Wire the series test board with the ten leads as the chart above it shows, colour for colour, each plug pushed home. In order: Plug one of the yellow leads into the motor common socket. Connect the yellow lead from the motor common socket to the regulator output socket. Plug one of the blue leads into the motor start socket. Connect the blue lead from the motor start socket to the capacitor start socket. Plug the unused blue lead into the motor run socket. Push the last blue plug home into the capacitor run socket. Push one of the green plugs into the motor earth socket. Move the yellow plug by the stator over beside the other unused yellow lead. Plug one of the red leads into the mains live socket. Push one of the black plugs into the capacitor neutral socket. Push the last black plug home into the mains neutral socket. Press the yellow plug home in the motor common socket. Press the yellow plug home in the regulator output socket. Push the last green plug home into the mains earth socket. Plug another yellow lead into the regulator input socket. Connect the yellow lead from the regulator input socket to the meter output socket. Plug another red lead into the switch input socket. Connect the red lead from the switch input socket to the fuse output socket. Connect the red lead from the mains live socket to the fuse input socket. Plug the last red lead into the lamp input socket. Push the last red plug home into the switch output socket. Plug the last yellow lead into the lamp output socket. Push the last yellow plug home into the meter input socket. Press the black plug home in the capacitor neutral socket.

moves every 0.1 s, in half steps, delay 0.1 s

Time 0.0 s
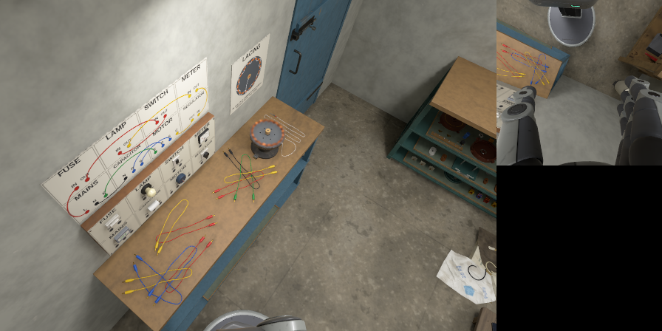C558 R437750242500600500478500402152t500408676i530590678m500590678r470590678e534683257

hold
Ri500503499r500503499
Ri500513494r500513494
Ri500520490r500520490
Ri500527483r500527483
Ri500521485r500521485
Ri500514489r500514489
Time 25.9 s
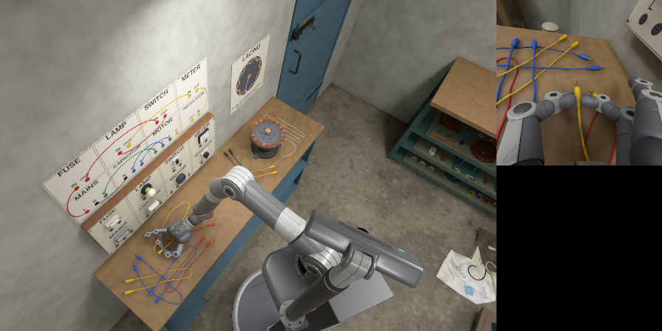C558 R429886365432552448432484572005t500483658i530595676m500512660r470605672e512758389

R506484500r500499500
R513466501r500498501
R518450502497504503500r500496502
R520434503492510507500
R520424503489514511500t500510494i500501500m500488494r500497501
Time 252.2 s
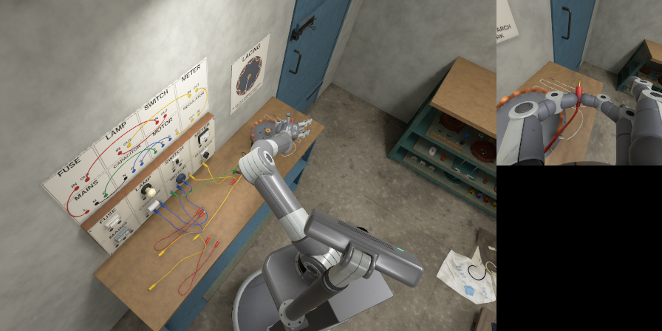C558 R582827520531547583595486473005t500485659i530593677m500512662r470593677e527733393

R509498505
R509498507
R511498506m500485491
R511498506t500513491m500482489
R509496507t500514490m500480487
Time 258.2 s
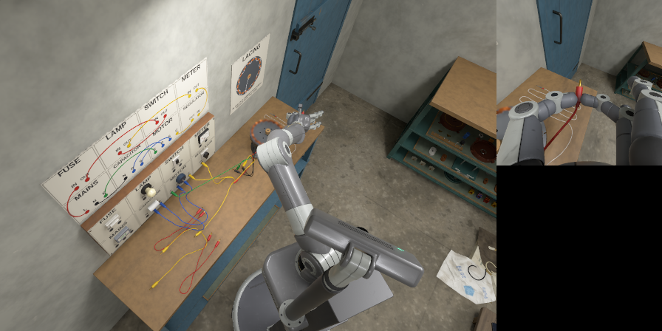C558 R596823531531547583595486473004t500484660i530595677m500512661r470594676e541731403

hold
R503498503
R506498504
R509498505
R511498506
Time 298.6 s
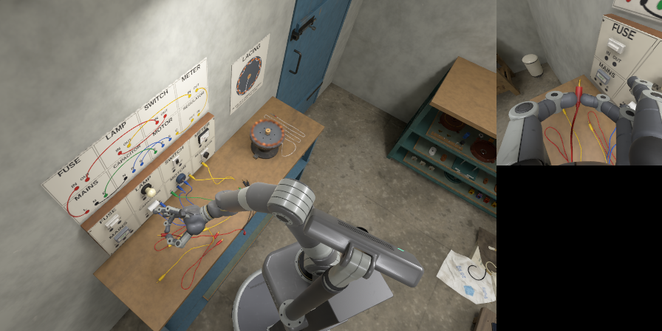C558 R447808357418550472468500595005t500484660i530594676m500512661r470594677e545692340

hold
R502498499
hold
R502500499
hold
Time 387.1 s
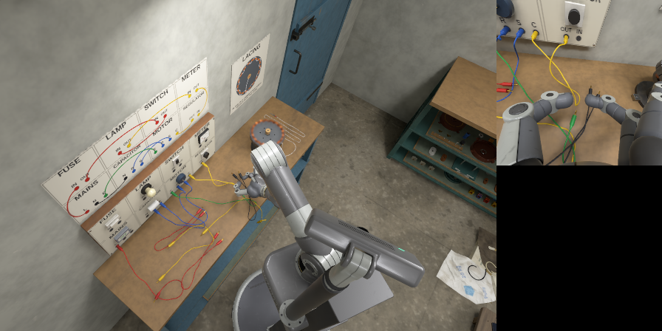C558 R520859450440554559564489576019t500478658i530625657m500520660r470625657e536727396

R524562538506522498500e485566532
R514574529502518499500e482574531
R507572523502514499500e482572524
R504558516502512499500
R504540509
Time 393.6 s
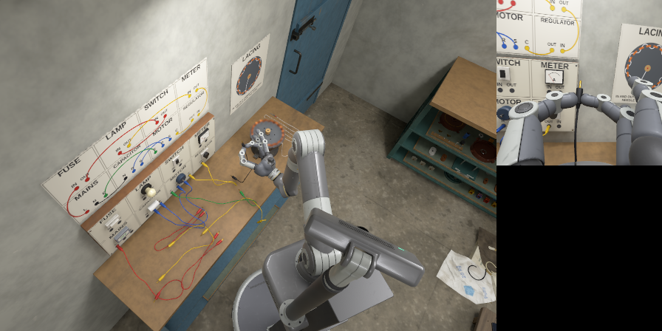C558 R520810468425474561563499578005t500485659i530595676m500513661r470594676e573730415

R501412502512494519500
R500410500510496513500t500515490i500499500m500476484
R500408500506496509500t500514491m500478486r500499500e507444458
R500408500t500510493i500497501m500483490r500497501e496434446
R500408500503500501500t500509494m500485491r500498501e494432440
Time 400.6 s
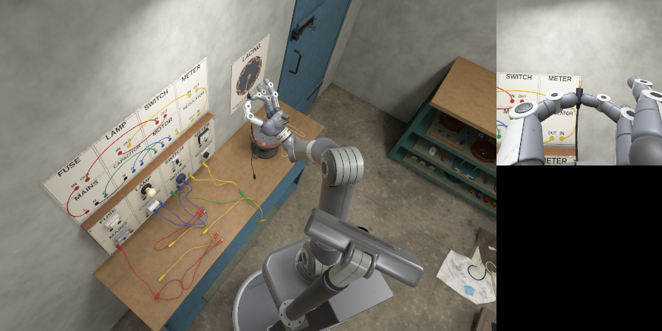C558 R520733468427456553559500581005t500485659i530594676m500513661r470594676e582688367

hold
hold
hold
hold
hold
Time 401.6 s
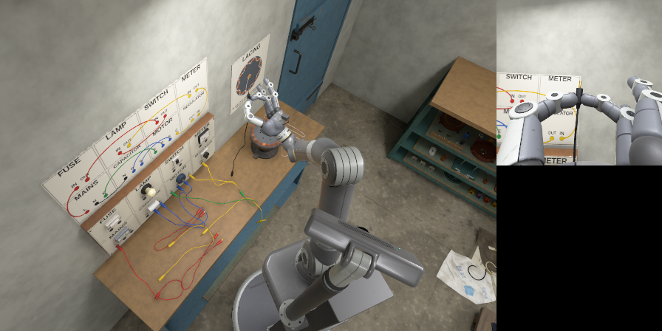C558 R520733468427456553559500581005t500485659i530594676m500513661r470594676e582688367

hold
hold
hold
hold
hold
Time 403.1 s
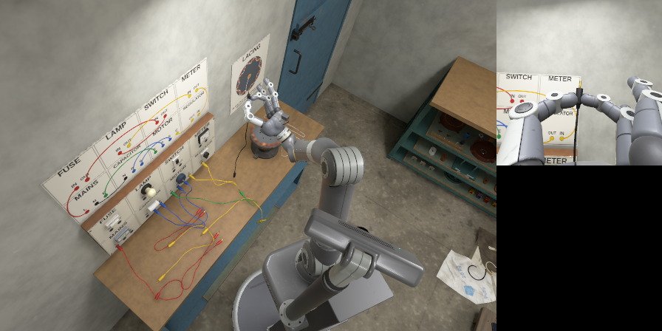C558 R520733468427456553559500581005t500485659i530594676m500513661r470594676e582688367

hold
hold
hold
hold
hold
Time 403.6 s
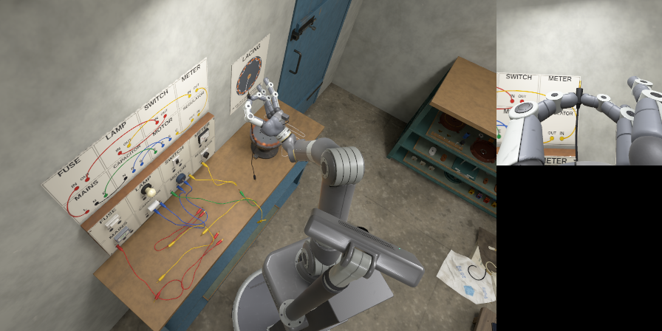C558 R520733468427456553559500581005t500485659i530594676m500513661r470594676e582688367

hold
hold
hold
hold
hold
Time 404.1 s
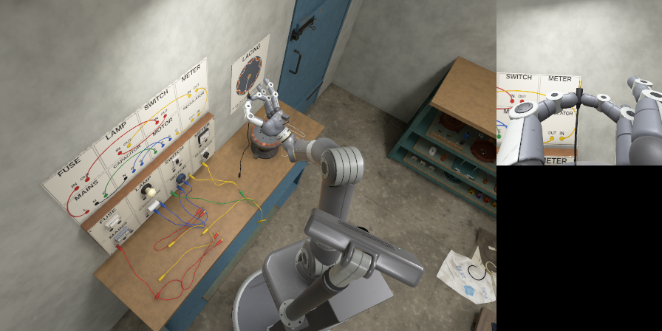C558 R520733468427456553559500581005t500485659i530594676m500513661r470594676e582688367

hold
hold
hold
hold
hold
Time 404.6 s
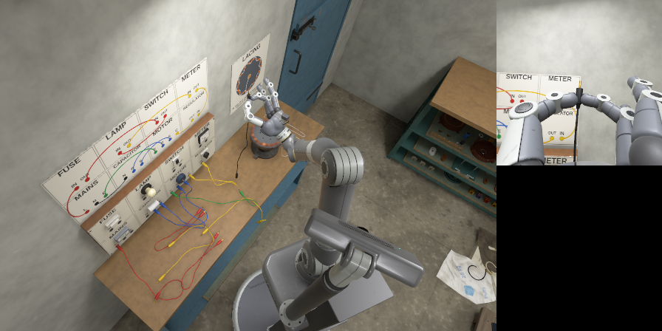C558 R520733468427456553559500581005t500485659i530594676m500513661r470594676e582688367

hold
hold
hold
hold
hold
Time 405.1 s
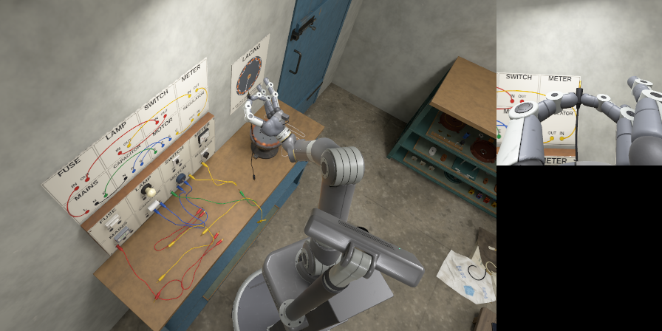C558 R520733468427456553559500581005t500485659i530594676m500513661r470594676e582688367

hold
hold
hold
hold
hold
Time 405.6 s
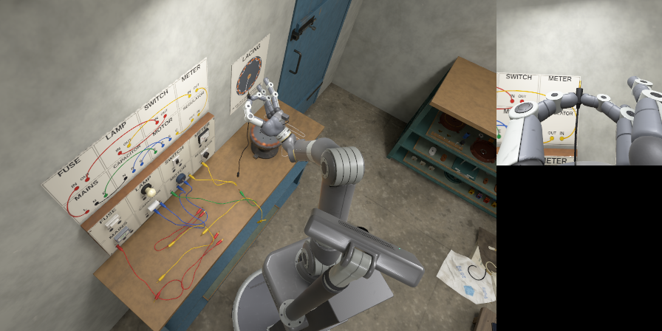C558 R520733468427456553559500581005t500485659i530594676m500513661r470594676e582688367

R499500498
hold
R498502494500496500500
R498504490500494500500
R497504486500492500500
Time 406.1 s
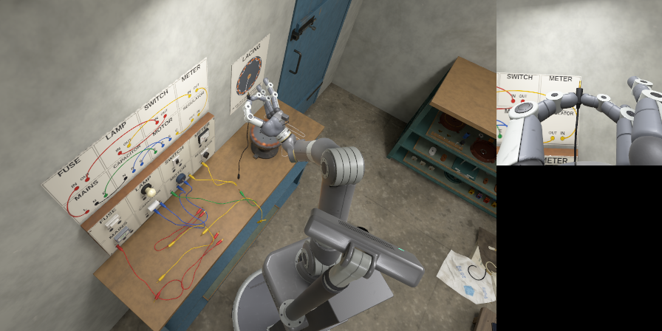C558 R520733467427456552558500582005t500485659i530594676m500513661r470594676e582688368

R495504481500490500500
R492504475500488500500
R492504473500486500500
R490504469500484500500
R488504464502480499500
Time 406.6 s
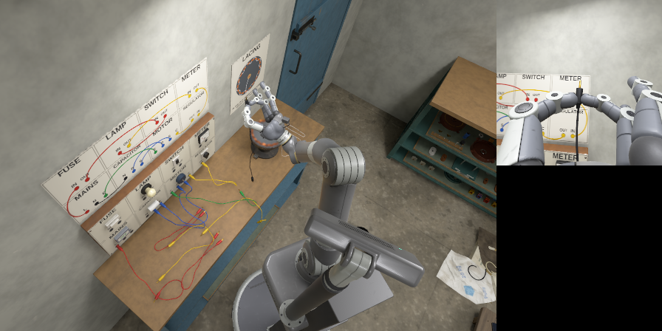C558 R518734461422456545549501587005t500485659i530594676m500513661r470594676e582688368

R486502458502478499500
R487502456500476500500t500509494m500485491
R485504450500472500500m500486492e498502505
R483504446500470500500
R479504442500470500500t500511493m500483490
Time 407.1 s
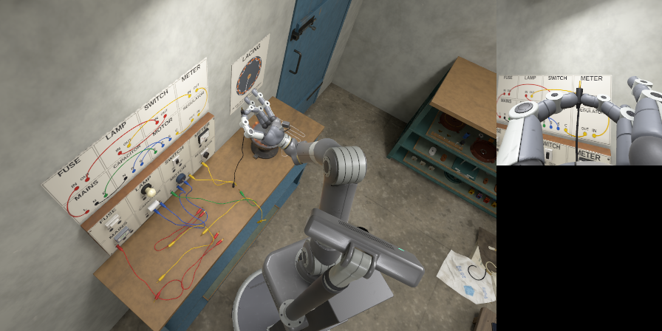C558 R515735449414456527530500596005t500485659i530594676m500513661r470594676e583689369

R480504439500468500500t500512492m500481488
R480504437500466500500
R479504440501466502500e518506519
R478506438503466501500t500514491m500478486e530508522
R480504439502466499500t500515490m500476484e534510521
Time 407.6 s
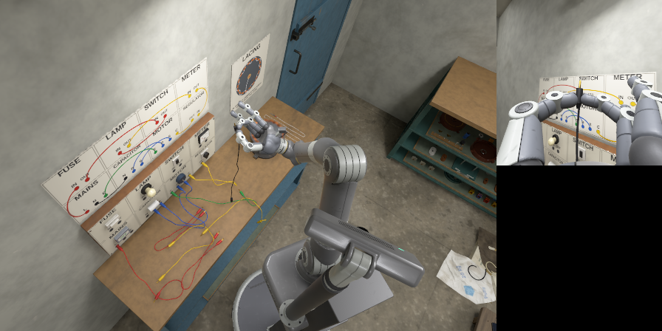C558 R509736431410456500500501600005t500485659i530594676m500513661r470594676e585689371

R480502437500466500500t500516489m500474482e534510521
R478502438500466500500e531512524
R480504443502468499500e527514524
R481504447502470499500e522516524
R482504449500472500500e518514523
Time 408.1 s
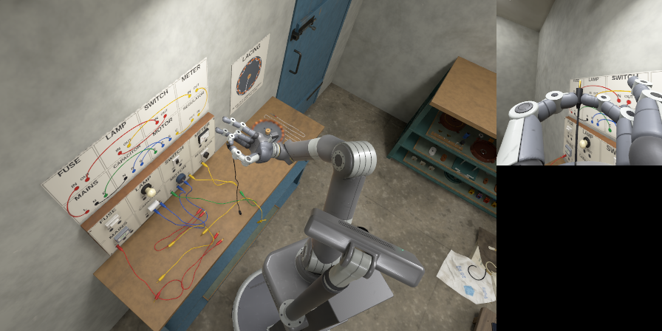C558 R503737413415456472469500595005t500485659i530594676m500513661r470594676e593692377

R482504453500476500500e515514522
R484504459500478500500t500515490m500476484e512514521
R488504464502480499500t500516490m500475483e508512520
R490504469502484499500t500515490m500476484e505510517
R490506474500486500500t500513492i500499501m500479487r500499501e502510516
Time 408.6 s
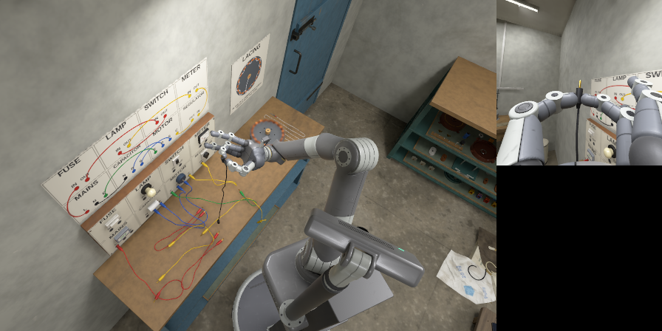C558 R499739400423456453448500585005t500485659i530594676m500513661r470594676e597696383

R491512478500488500500t500510494i500497501m500484491r500497501e498512516
R492518480500490500500t500508495i500498501m500486492r500498501
R493526481500492500500i500500499r500499500
R492536480502494499500i500502499r500502499
R489550477
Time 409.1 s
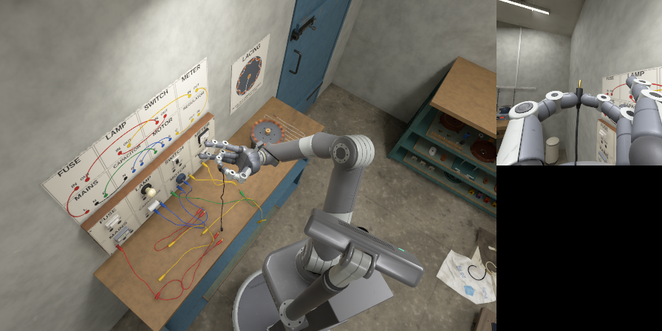C558 R497743394429456445439500579005t500485659i530592677m500513662r470592677e596700389

R486558469t500509494m500485491
R483564462501502497500
R481568458504506494500t500510493m500483489
R484568459506512489500t500512492m500480487r500501500e461498498
R487564460511516483500t500513491m500478485e462482480
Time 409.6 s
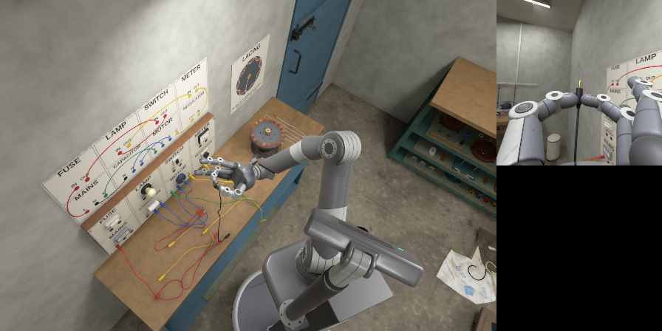C558 R493759384428457445439500580005t500485659i530594676m500513662r470594676e589706396

R489552468515514477500t500515490m500476483e471466460
R493538477517512472500t500516489m500474482
R496524484517510467500
R498514490517506467500
R496510491519504467500
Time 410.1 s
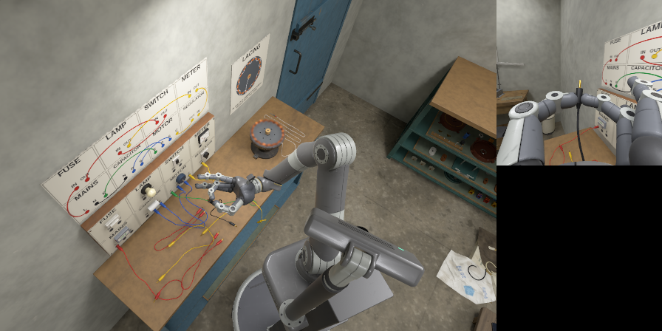C558 R490773377415481451450501587005t500485659i530594676m500513662r470595676e582697384

R495512493518506465500
R496512491517506466500
R496510489517504467500
R496510491517504467500
R496512491517506466500
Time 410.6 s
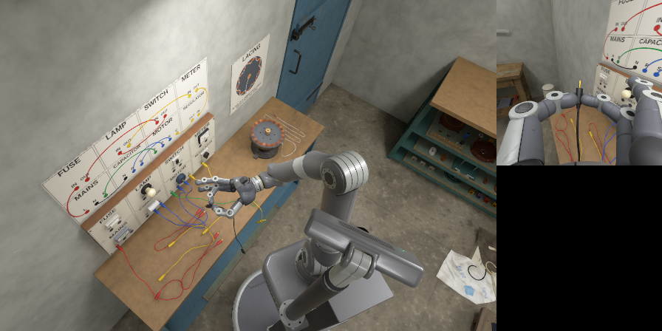C558 R489777374412516455455501589005t500485659i530594676m500513662r470595676e581685359

R494514490517506466500
R492514490517506467500
R486522492514510469500
R481530495509514468500
R473538498505518470500
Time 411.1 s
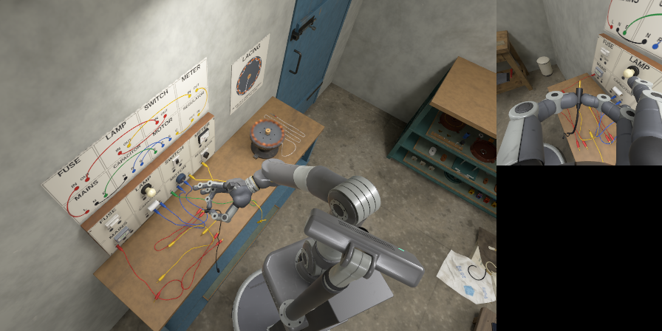C558 R487783372420548465461501592005t500485659i530594676m500513662r470595676e583682337

R468546502504524473500
R466554501501526476500
R463558499500528478500
R458562502499530481500
R458564502499532486500
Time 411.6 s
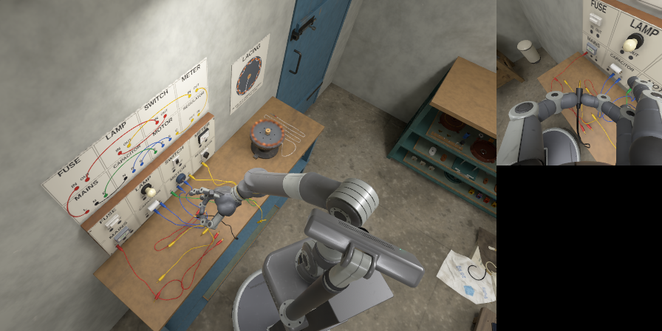C558 R478797372429568483483507598005t500485659i530594676m500513662r470595676e581682337

R466554501499526492500
R478540498500520496500
R480532499501518497500
R480532499500516500500
R480530499500514500500
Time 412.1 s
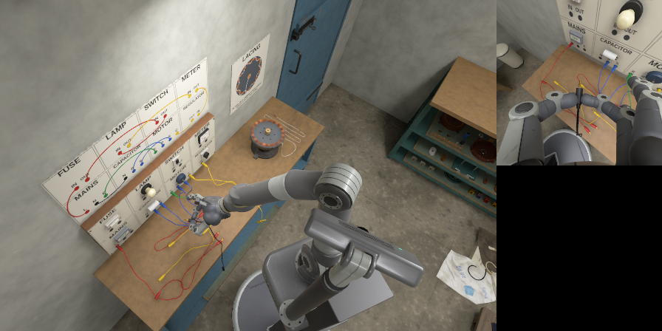C558 R469811373432573498506509599005t500485659i530594676m500513662r470595676e574684349

R485526500501514502500
R487522499501512504500
R487524499501512502500
R486524501501512502500t500515490m500476483r500499500
R486524501501514504500t500511493i500498501m500481488r500497501
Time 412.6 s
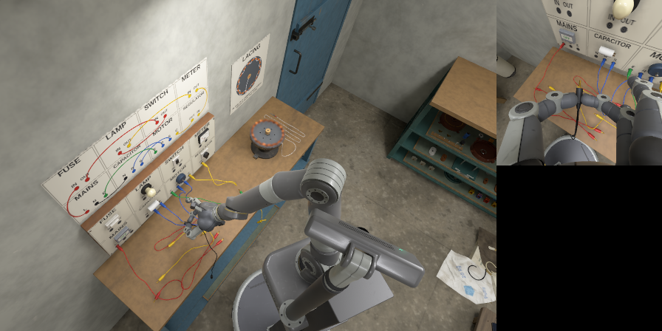C558 R464818373431573506518509598005t500485659i530594676m500513662r470595676e565687353

R483528500503516507500t500512492i500499501m500480487r500499500
R480534499504518511500t500513491m500478485
R477538502505520513500t500515490i500501500m500476483
R477542501507522517500t500516489m500474481r500501500
R477544501508524520500
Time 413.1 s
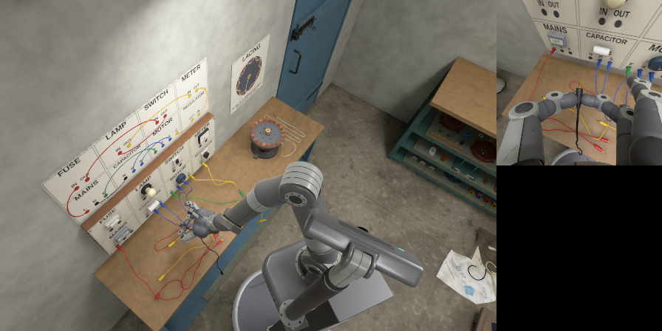C558 R459827373428567518532509594005t500485659i530594677m500513661r470593677e550692353

R477546501503524525500
R475546501497524525500
R477544501490522523500
R476542499483520522500
R475544501476518522500
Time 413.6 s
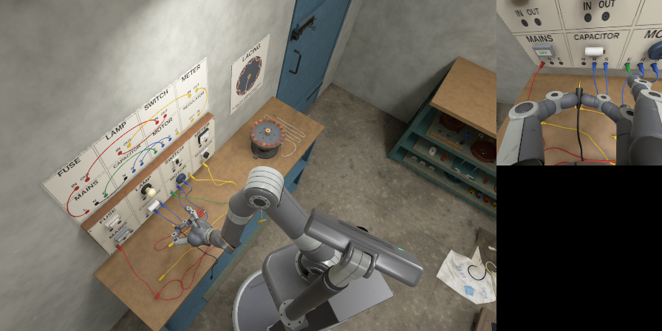C558 R452839374422552534549518585005t500485659i530594677m500513661r470594677e527707357

R473544502475516523500
R474546504474510521500
R474546504472506522500e473566551
R469544510473504519500
R461542515476500516500
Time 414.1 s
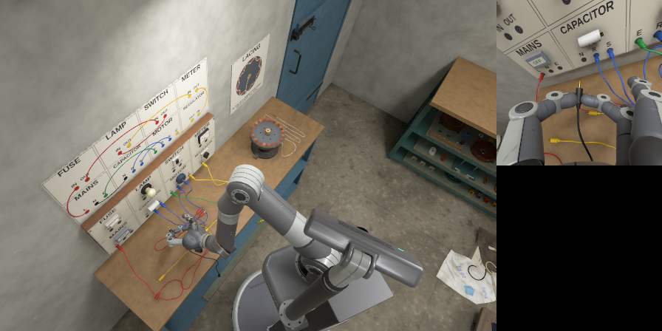C558 R444852374417545533553548570005t500485659i530594677m500513661r470594677e516725370

R453536527485500512500
R449530535492500507500
R465516525
R488504509497498499500
Rt500516490m500475483
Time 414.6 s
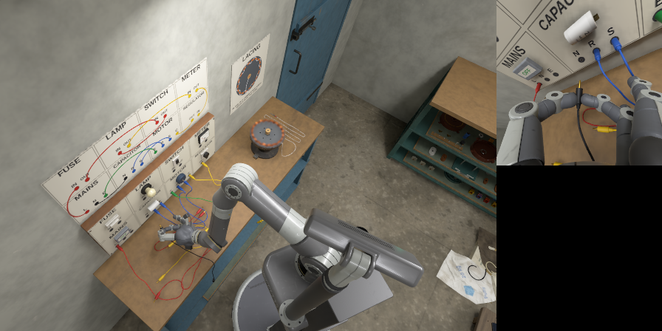C558 R432861381413540528549561562005t500485659i530594677m500513661r470594677e513738379

Rt500513492i500498501m500479487r500498501
Rt500509495i500497501m500485491r500496501
Ri500498500r500498500
R492502507r500501499
R472508522501500502500i500501499m500486492r500503499e491512499
